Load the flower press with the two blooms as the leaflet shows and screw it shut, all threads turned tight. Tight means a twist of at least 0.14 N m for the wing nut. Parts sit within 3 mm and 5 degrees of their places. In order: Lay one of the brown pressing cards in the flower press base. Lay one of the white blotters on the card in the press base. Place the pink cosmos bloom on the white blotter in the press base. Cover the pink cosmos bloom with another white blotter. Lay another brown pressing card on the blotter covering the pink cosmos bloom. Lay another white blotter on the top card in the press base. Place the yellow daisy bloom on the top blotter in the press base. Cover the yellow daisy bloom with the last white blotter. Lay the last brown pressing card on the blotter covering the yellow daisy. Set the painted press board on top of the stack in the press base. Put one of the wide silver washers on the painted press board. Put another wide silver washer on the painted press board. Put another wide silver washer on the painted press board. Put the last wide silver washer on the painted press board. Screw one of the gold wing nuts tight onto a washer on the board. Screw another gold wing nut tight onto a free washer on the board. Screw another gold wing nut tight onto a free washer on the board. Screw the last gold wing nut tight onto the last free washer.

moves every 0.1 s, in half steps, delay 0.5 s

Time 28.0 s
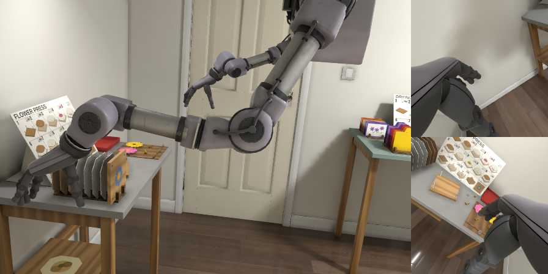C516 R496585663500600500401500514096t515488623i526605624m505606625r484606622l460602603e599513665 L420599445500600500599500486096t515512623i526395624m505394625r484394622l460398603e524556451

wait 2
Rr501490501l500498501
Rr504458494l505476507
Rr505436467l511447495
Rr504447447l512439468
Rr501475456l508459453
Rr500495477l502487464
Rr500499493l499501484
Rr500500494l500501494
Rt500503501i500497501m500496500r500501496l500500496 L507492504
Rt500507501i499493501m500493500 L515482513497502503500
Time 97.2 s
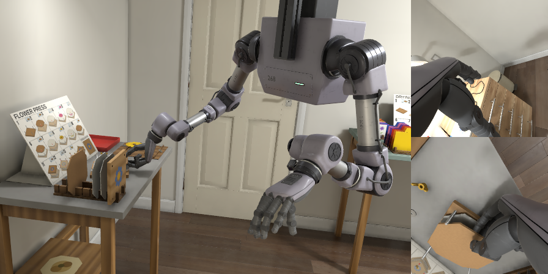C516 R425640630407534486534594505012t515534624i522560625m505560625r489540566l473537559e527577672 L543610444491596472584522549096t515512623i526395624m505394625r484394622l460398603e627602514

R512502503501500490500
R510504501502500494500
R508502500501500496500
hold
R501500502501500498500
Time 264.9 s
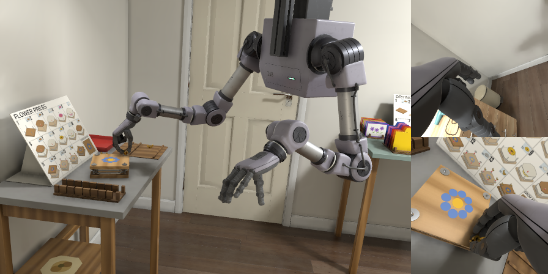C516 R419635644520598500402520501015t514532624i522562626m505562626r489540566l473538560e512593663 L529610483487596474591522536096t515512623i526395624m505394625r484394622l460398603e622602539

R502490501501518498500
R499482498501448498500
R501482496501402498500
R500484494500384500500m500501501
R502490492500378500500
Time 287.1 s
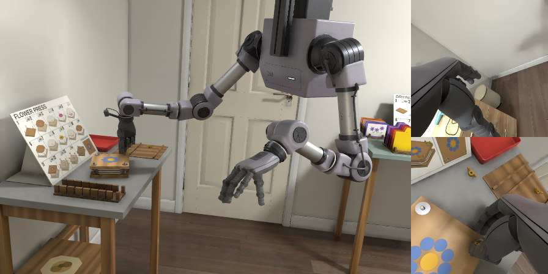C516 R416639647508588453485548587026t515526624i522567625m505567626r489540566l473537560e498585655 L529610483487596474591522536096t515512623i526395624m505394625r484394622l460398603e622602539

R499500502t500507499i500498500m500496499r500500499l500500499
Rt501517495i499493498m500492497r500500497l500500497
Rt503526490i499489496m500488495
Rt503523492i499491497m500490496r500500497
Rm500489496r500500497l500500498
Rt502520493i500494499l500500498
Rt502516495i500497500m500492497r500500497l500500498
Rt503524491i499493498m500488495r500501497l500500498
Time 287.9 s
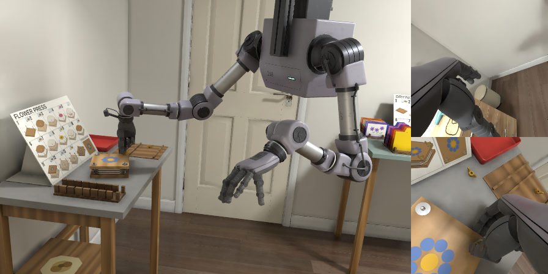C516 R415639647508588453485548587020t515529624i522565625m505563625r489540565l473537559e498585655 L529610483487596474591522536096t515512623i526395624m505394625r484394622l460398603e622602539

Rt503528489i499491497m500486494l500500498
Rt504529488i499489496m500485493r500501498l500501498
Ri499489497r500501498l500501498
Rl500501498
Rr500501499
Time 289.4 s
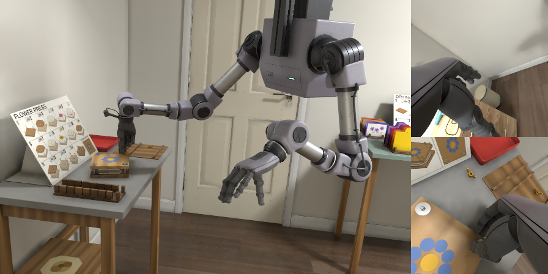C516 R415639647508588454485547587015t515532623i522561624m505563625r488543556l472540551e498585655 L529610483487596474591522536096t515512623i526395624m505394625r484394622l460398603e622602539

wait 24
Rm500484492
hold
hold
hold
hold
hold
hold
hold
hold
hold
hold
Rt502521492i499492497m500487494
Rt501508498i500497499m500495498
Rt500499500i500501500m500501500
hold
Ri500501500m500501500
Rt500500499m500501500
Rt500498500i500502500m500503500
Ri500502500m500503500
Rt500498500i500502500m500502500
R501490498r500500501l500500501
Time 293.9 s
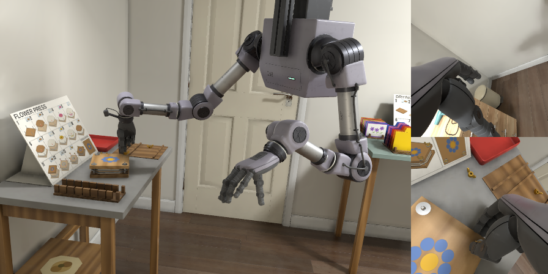C516 R415638647508588453485547587018t515530624i522563624m505564625r488543556l472540550e498585655 L529610483487596474591522536096t515512623i526395624m505394625r484394622l460398603e622602539

R501478496r500499505l500499504
R501468496t500499501i500501501
R500468500r500499505l500499504
R500478500i500501501r500499505l500499504
Ri500501500r500499505l500499504
Rr500499504l500499504
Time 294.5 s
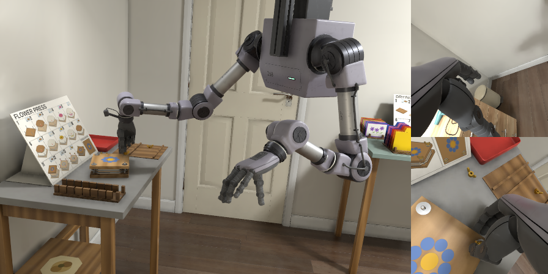C516 R416638647508588453485548587024t515528624i522566624m505567625r488543556l472540551e498585655 L529610483487596474591522536096t515512623i526395624m505394625r484394622l460398603e622602539

Rr500499502
R500498500
R500490500
R500478500
R500468500
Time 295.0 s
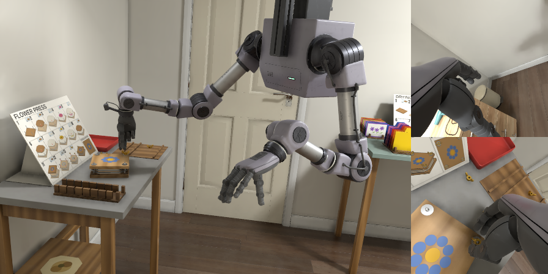C516 R416632647508588453485548587026t515526624i522567625m505567625r489541564l473538557e498585656 L529610483487596474591522536096t515512623i526395624m505394625r484394622l460398603e622602539

R500464500
R500466500
R500470500
R499480502
hold
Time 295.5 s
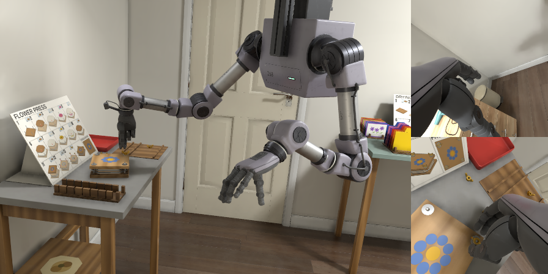C516 R416631647508588453485548587026t515526624i522567625m505567625r489540566l473538559e498584656 L529610483487596474591522536096t515512623i526395624m505394625r484394622l460398603e622602539

hold
hold
B503498504
B513491517
B525481535
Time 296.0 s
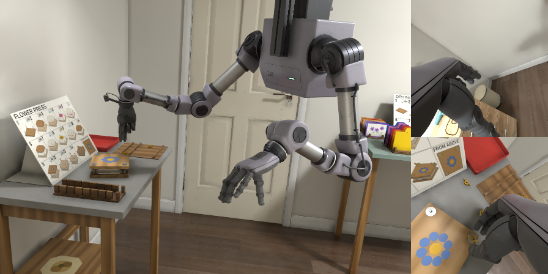C516 R416622647508588453485548587026t515526624i522567625m505567625r489540566l473538559e497583657 L529610483487596474591522536096t515512623i526395624m505394625r484394622l460398603e622602539

B534475547
B535474548
B527480537
B513490518
hold
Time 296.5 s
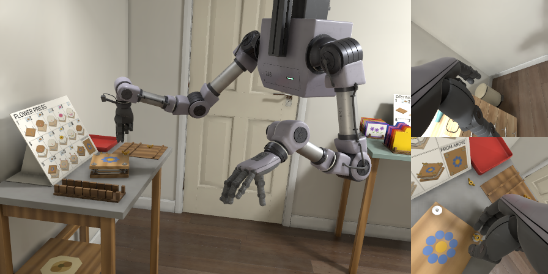C516 R412623642510588453482548586026t515526624i522567625m505567625r489540566l473538559e493583656 L530610482488596473590522538096t515512623i526395624m505394625r484394622l460398603e621602540

hold
hold
hold
hold
hold
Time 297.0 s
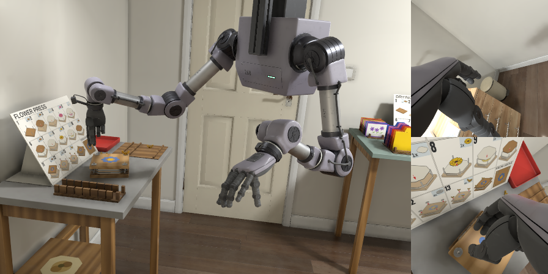C516 R390622623515588455472548583026t515526624i522567625m505567625r489540566l473538559e469583645 L527610478491596472584522549096t515512623i526395624m505394625r484394622l460398603e611602548

R497492510501486502500t500502500i500499500m500499501
R494486521505470505500t500506500i500495500m500496501
R490494535508450508500m500496500
R489508545509434511500i500495500m500495500
R489518553509420513500t501506498i500497499m500496498
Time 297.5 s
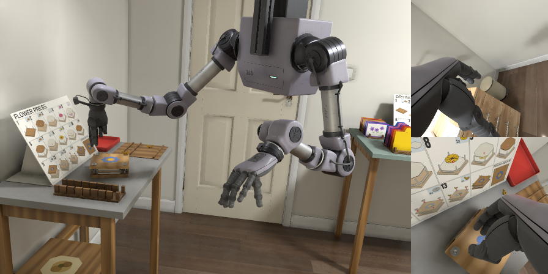C516 R392622623515588455472548583026t515526624i522567625m505567625r489540566l473538559e470583646 L529610478491596472585522549096t515512623i526395624m505394625r484394622l460398603e612602548

R487522561511412513500t500501500i500499500m500499500
R486528565512404516500t500499500
R487530567514398518500m500501501
R489530570514396518500
R490530572514394518500
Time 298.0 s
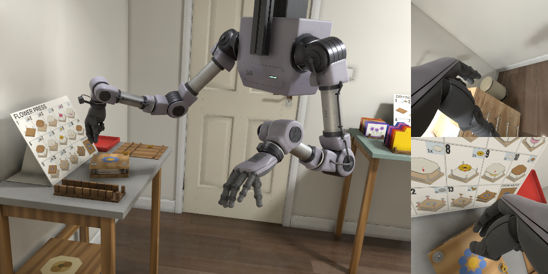C516 R390622632525591468438540568015t515532624i522562625m505562625r489540566l473538559e471584652 L528610478491596472584522549096t515512623i526395624m505394625r484394622l460398603e612602548

R490530572514394518500
R491530570514398516500
R494528567512404516500
R494526565510408515500
R493526560511416513500
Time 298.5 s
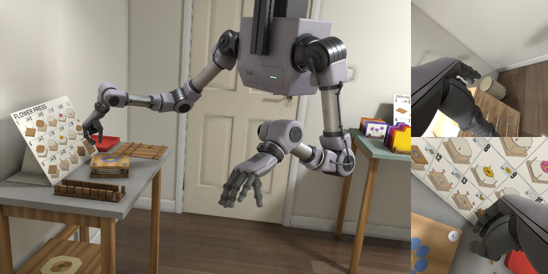C516 R387629650524597504403524495015t515532624i522562625m505562625r489540566l473538559e476583672 L529610478491596472585522549096t515512623i526395624m505394625r484394622l460398603e612602548

R494526552509428513500
R496528536506446510500
R499528525505466505500
R501520511503482503500
R499508502
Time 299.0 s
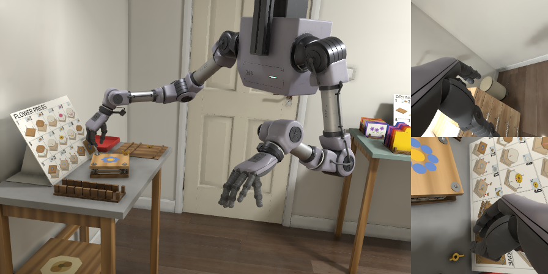C516 R384637669496597526439518423015t515532624i522562625m505562625r489540566l473538559e478574689 L528610478491596472585522549096t515512623i526395624m505394625r484394622l460398603e612602548

hold
hold
hold
hold
R502500501
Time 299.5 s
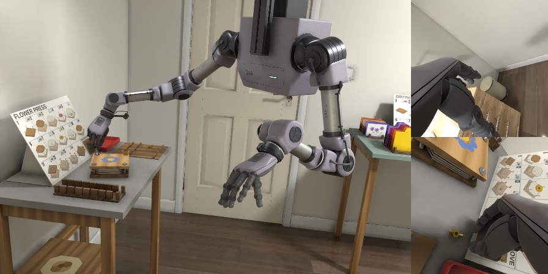C516 R383642676480595526468518407015t515532624i522562625m505562625r489540566l473538559e475571689 L528610478491596472584522549096t515512623i526395624m505394625r484394622l460398603e612602548

R501500502
hold
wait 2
R504508499501502498500
R507516498501504498500
R509526496500506500500
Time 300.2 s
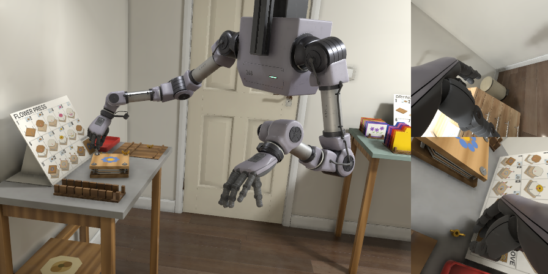C516 R383643676480595526468519407015t515532624i522562625m505562625r489540566l473538559e475571689 L528610478491596472584522549096t515512623i526395624m505394625r484394622l460398603e612602548

R509530496500508500500
R507528498
R503522497
R500510500
R500504500
hold
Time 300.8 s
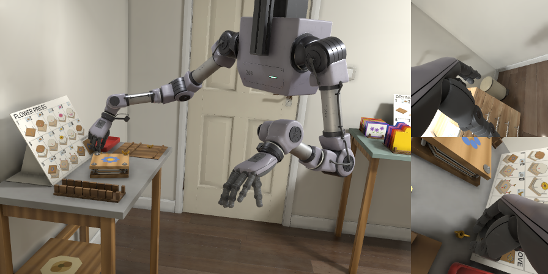C516 R384645676481595526466519408015t515532624i522562625m505562625r489540566l473538559e476573688 L528610478491596472584522549096t515512623i526395624m505394625r484394622l460398603e612602548

Rt500503500i500497500m500496500
Rt500505500i500495500m500495500
Rm500495500
Rt500504500i500495500m500494500
Rt500504500i500495500m500495500
Rt500504500i500495500m500494500
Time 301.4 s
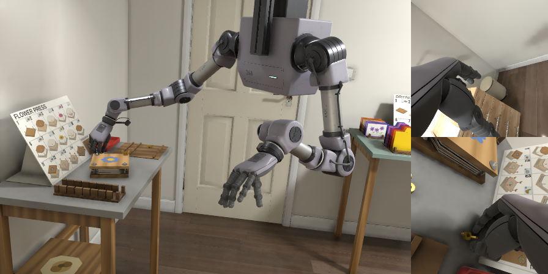C516 R385650676482595527464519409015t515532624i522562625m505562625r489540566l473538559e476575686 L528610478491596472584522549096t515512623i526395624m505394625r484394622l460398603e612602548

Rt500504500i500495500
Rt500501499i500498499m500499499
Rt501505498i500496498m500499498r500500499l500500499
Rt501510496i500495497m500497497r500500497l500500497
Rt502511496i500494498m500496498
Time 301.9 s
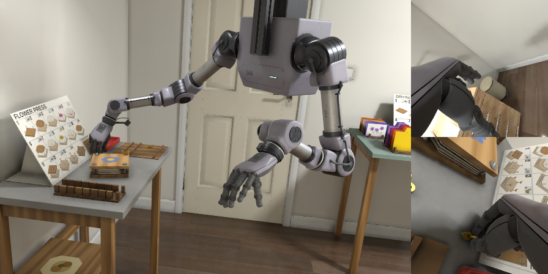C516 R385650676482595527464519409002t515538624i521555625m505554626r489540566l473538559e476575686 L528610478491596472584522549096t515512623i526395624m505394625r484394622l460398603e612602548

Rr500500497
Rt502508497r500500497l500500498
Ri499493497l500500498
Rr500500497l500500498
R502500499r500501497l500500498
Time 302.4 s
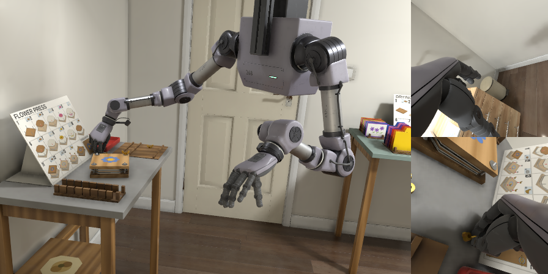C516 R385650675482595527464519409000t515540624i521553625m505550624r489540565l473538558e476575686 L528610478491596472584522549096t515512623i526395624m505394625r484394622l460398603e612602548

R510500494
R515500490r500501498l500501498
R518500486
R518500486r500501498l500501498
R516500486
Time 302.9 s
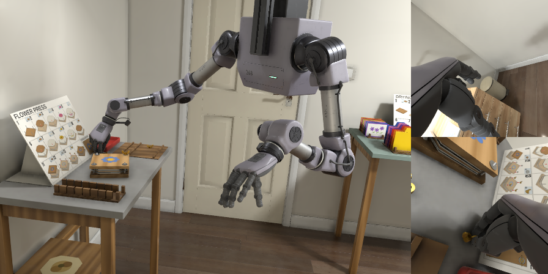C516 R385650675482595527464519409000t515541623i521553625m505549624r489540561l473538555e476575686 L528610478491596472584522549096t515512623i526395624m505394625r484394622l460398603e612602548

R513500491
Rr500501499l500501499
R502500499t501504499i500497499m500499500
Rt500499500i500499500m500499500r500500501l500500501
Ri500501500m500501500r500499501l500499501
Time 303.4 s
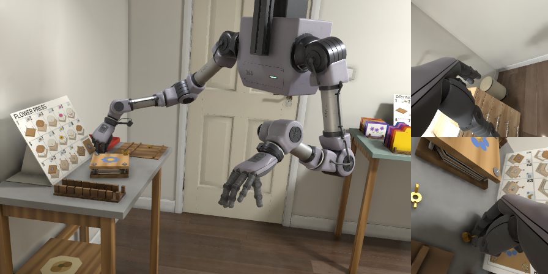C516 R388650673482595527464519409000t515541623i521553625m505549624r488541557l473539552e480576689 L528610478491596472584522549096t515512623i526395624m505394625r484394622l460398603e612602548

hold
Rt500500499i500501500m500502500
Rt500499500i500502500m500502500
Rt500495500i501506500m500506500
Rt500492501i501507500m500509501r500499504l500499503
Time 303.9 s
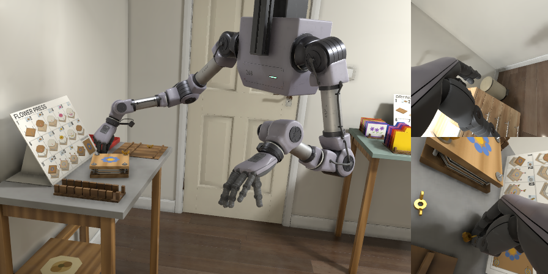C516 R390650672482595527464519409000t515540624i521554626m505549624r488543556l472540551e482576690 L528610478491596472584522549096t515512623i526395624m505394625r484394622l460398603e612602548

Rt500494501i500505500m500509501r500499505l500499505
Rr500499505
Rr500499506l500500504
Rt501500500i500501500l500500503
hold
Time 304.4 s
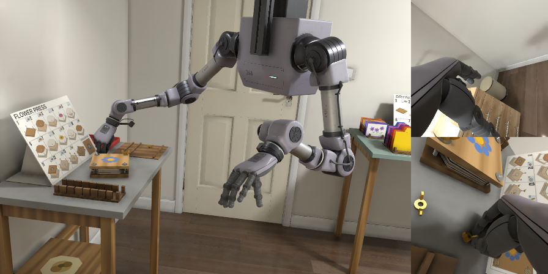C516 R390650672482595527464519409001t514538623i521556625m505552624r488542557l473539552e482576690 L528610478491596472584522549096t515512623i526395624m505394625r484394622l460398603e612602548

hold
hold
R500484500500506500500t500496500i500505500m500504500
R500468500498514501500t500495500i501508500m500506500
R499464502495532505500t500495500i501506500
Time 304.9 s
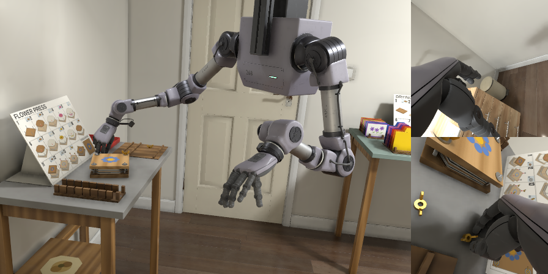C516 R390650672482595527464519409014t514532624i522561625m505561625r489540565l473538558e482576690 L528610478491596472584522549096t515512623i526395624m505394625r484394622l460398603e612602548

R501472502494552507500i500502500
R504484501492568508500
R504492499489578509500
R506498500489588509500
R506498500489594511500
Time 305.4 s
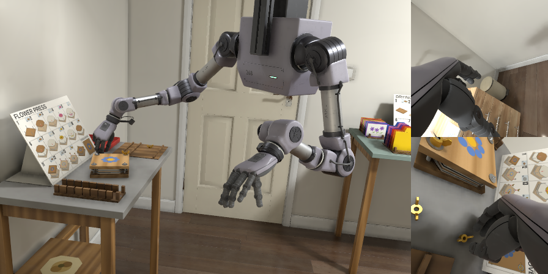C516 R390646672483595527457518411022t515529624i522567625m505565625r489540566l473538559e483574693 L528610478491596472584522549096t515512623i526395624m505394625r484394622l460398603e612602548

R506496502489598511500
R505496504489602511500
R503496503489604511500
R506496502488606513500
R508496502489604511500
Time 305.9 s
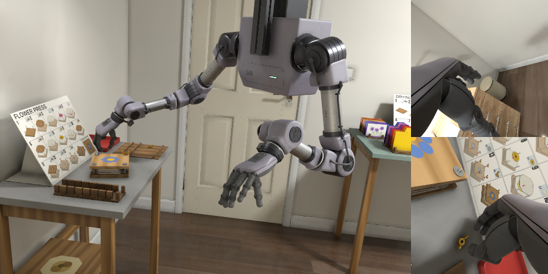C516 R391642672495596527410507456025t515527624i522567625m505567625r489540566l473538559e490577696 L528610478491596472584522549096t515512623i526395624m505394625r484394622l460398603e612602548

R507496504489600509500
R505496504489594509500
R508498502492586508500
R510500503492578506500
R508502502492568506500
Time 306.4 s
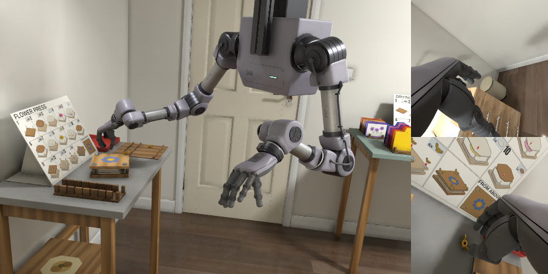C516 R393641672504599515410497544025t515527624i522567625m505567625r489540566l473538559e492587683 L528610478491596472584522549096t515512623i526395624m505394625r484394622l460398603e612602548

R504510501495552505500
R502518499498532501500
R502514499498516499500
hold
hold
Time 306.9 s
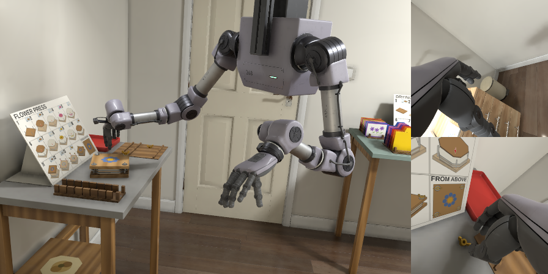C516 R395641673502600504461498592025t515527624i522567625m505567625r489540566l473538559e484589668 L528610478491596472584522549096t515512623i526395624m505394625r484394622l460398603e612602548

hold
R496510499
R492518500
R490528499
R490532497
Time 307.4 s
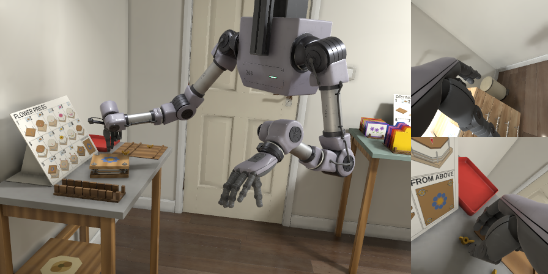C516 R395643673500600500487500599025t515527624i522567625m505567625r489540566l473538559e479588662 L528610478491596472584522549096t515512623i526395624m505394625r484394622l460398603e612602548

R494532498
R498524499
hold
R500504500
hold
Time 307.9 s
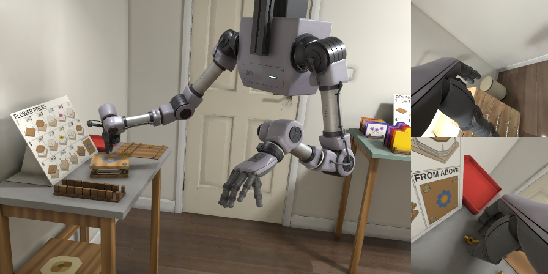C516 R394647673501600500487500599025t515527624i522567625m505567625r489540566l473538559e478588660 L528610478491596472584522549096t515512623i526395624m505394625r484394622l460398603e612602548

hold
Rt500502500i500499500m500499500
Rt500505500i500496500m500496500
hold
Rt500505500i500496500m500496500
Rt500504500i500496500m500496500
Rt500505500i500496500m500496500
Rt500505500i500495500m500496500
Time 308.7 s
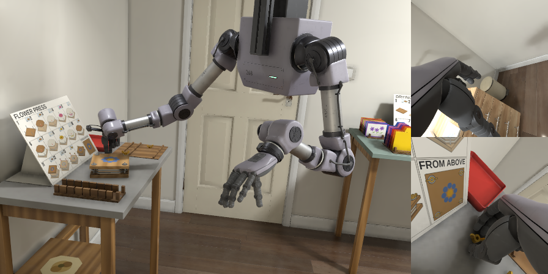C516 R393651673501600500487500599025t515527624i522567625m505567625r489540566l473538559e477587657 L528610478491596472584522549096t515512623i526395624m505394625r484394622l460398603e612602548

Rt500506500i500495500m500496500
Rt501506499i500495500m500496500
R501502502502500501500t501505499i500495500m500495500
Ri500499500m500499500
Rt501509498i500498499m500498499r500500499
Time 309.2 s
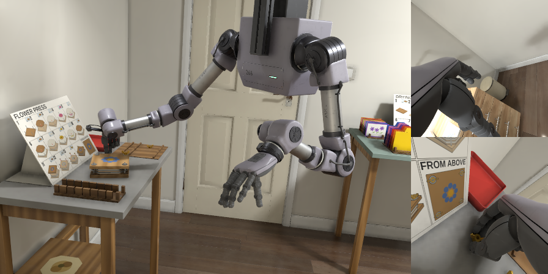C516 R393651672501600500487500599014t515531625i522561625m505560625r489540566l473538559e477587657 L528610478491596472584522549096t515512623i526395624m505394625r484394622l460398603e612602548

Rt501513496i500496498m500497498r500500497l500500497
Rt501514495i500495497m500495497
Rt501514496i499493498m500494497r500500497
Rt501513496r500500497l500500498
Rl500500498
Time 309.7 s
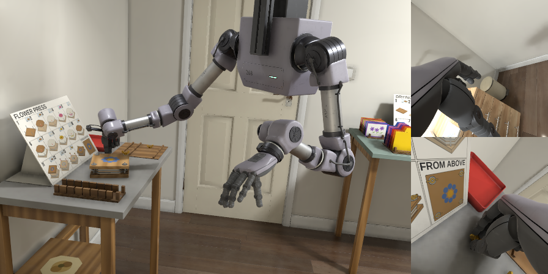C516 R393651672500600500487500599008t515534625i521556626m505556626r489540566l473538559e477588657 L528610478491596472584522549096t515512623i526395624m505394625r484394622l460398603e612602548

Rr500500497l500500498
hold
R501500498500498500500r500501497l500501498
R501484490500488500500
R502466480500472500500t501511497i500494498r500501498l500501498
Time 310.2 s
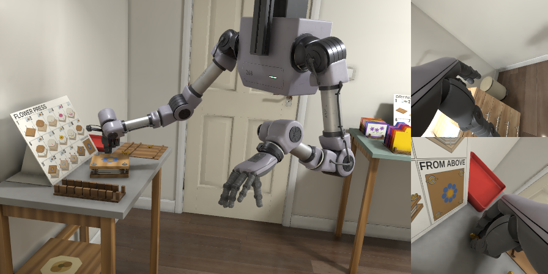C516 R393651672500600500487500599006t515536625i521557626m505557625r489540562l473538556e477588657 L528610478491596472584522549096t515512623i526395624m505394625r484394622l460398603e612602548

R501454465500452500500r500501499l500501498
R501452451500434500500t501512496i499493497r500501499
R501458438498418499500r500501499l500501499
R501462430498406499500t501513496r500501499
R500464425500398500500
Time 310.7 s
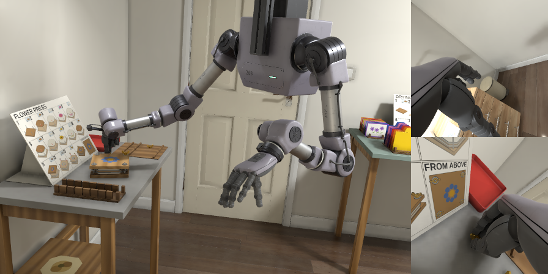C516 R393649671500600500481500598006t515536625i521556626m505557625r488541557l473539553e478588658 L528610478491596472584522549096t515512623i526395624m505394625r484394622l460398603e612602548

R502464419500390500500
R500464417498388499500
R501462415496386499500
R499460415496386499500
R499462415498386499500
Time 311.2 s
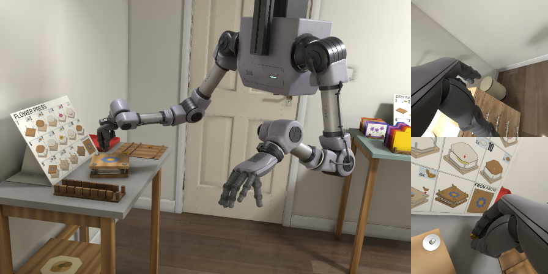C516 R394638656500600501423500564006t514536625i521556625m505557625r488542556l472540551e489592668 L528610478491596472584522549096t515512623i526395624m505394625r484394622l460398603e612602548

R499462415498388499500
R500464419496394499500
R500472427496404499500
R500482434498410499500
R500504442498422499500
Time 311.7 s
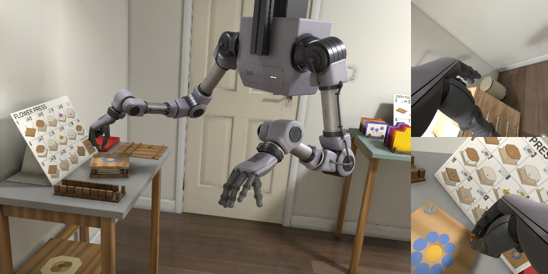C516 R394629635500600501405501470006t514536625i521556625m505557625r488543556l472540551e491589678 L528610478491596472585522549096t515512623i526395624m505394625r484394622l460398603e612602548

R500522450499434498500
R500536469499460498500
R499538487
R502528501500498500500
R501510502t502509498i500496499m500495498
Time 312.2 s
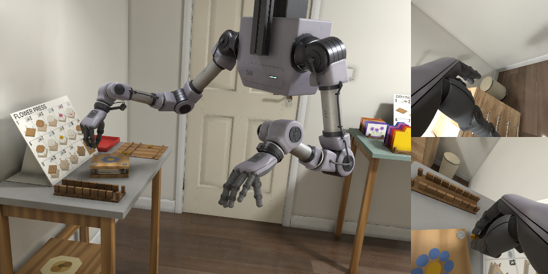C516 R395622616499600501463501407006t514536625i521556625m505557625r488543556l472540551e477584671 L528610478491596472584522549096t515512623i526395624m505394625r484394622l460398603e612602548

hold
hold
R502512501t501509497i500495498
R503522503
R506528502500498500500
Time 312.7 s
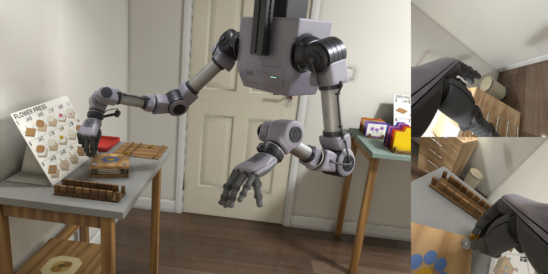C516 R395630610500600500486500401006t514536625i521556625m505557625r488543556l472540551e472583659 L529610478491596472584522549096t515512623i526395624m505394625r484394622l460398603e612602548

R504524501
R502520501
R499514502
R500508500
R500504500500504500500
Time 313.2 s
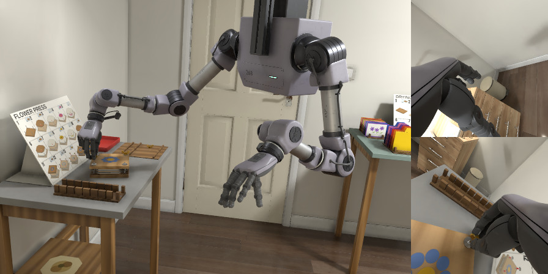C516 R395632611500600500486500401006t515535625i521556625m505557625r488543556l472540551e472584659 L528610478491596472584522549096t515512623i526395624m505394625r484394622l460398603e612602548

R500502500500522500500t500511497i500495498
R500502500500546500500t500512496i500494498
R498504499500572500500t501513496m500494497
R498502499500588500500
R498502499499586502500
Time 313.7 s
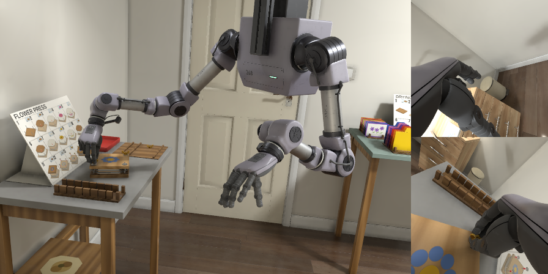C516 R396636611500600500487500401006t515535625i521556625m505557625r488543556l472540551e473584658 L528610478491596472584522549096t515512623i526395624m505394625r484394622l460398603e612602548

R498502499499574502500
R498502499499544502500
R498502501502518501500
hold
hold
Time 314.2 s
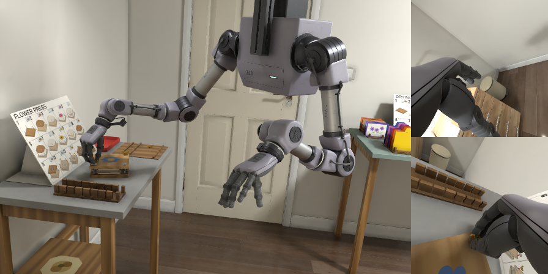C516 R396636611501600500445501417006t514535625i521556625m505557625r488543556l472540551e482590661 L529610478491596472584522549096t515512623i526395624m505394625r484394622l460398603e612602548

R499500502t501510497i500496499m500496498
Rt500503499i500499499m500499499
Rt500499500i500501500m500501500
hold
Rt500499500i500501500m500501500
